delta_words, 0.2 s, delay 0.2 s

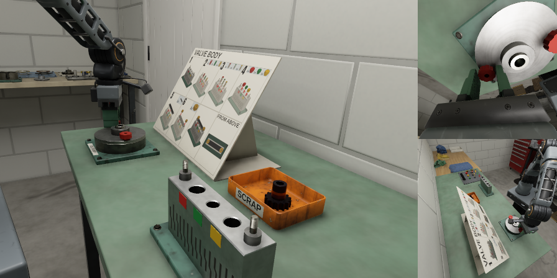R -261 231 791, 0 100 -1, 19 -1 -98, 33. Camera 297, 1 33 95, 100 -4 0

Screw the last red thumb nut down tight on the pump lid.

R right 2 near 4 ccw 33 close 11
